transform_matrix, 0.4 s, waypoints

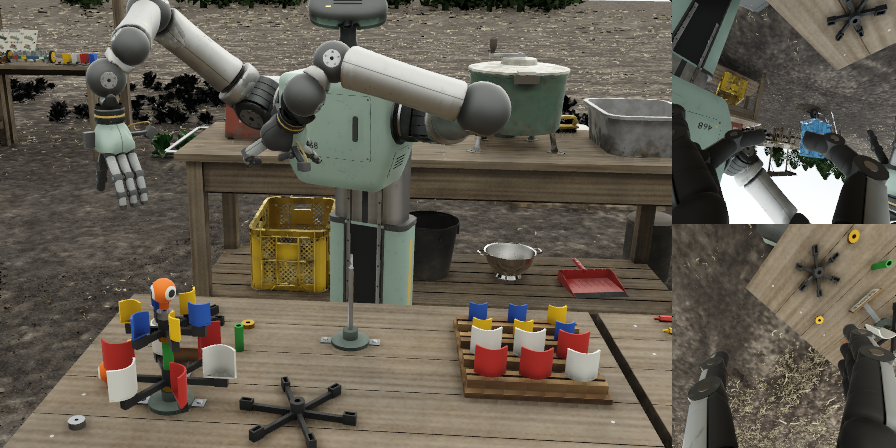R 552 -293 1133, -1 -1 -100, 37 93 -1, 126, tips 0 -75 145, 23 74 147, 0 74 147, -23 74 147. L 402 -14 1196, -42 -60 -68, 84 -53 -5, 38, tips 0 29 129, 23 -103 129, 0 -27 130, -23 -101 131. Base. Camera 1668 764 1550, -85 -42 -31, -44 90 1
right matrix: -0.928 0.373 -0.007 0.552 0.373 0.928 -0.007 -0.293 0.004 -0.009 -1.000 1.133; gripper: 0.126; thumb: 0.000 -0.075 0.145; index: 0.023 0.074 0.147; middle: 0.000 0.074 0.147; ring: -0.023 0.074 0.147
left matrix: 0.333 0.843 -0.421 0.402 0.598 -0.535 -0.597 -0.014 -0.729 -0.053 -0.682 1.196; gripper: 0.038; thumb: 0.000 0.029 0.129; index: 0.023 -0.103 0.129; middle: 0.000 -0.027 0.130; ring: -0.023 -0.101 0.131
base: 0.000 0.000 0.000

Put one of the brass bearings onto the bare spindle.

right matrix: -0.928 0.373 -0.007 0.552 0.373 0.928 -0.007 -0.293 0.003 -0.009 -1.000 1.133
left matrix: 0.268 0.906 -0.329 0.405 0.837 -0.388 -0.386 -0.050 -0.477 -0.172 -0.862 1.171; index: 0.023 -0.102 0.128; ring: -0.023 -0.103 0.128
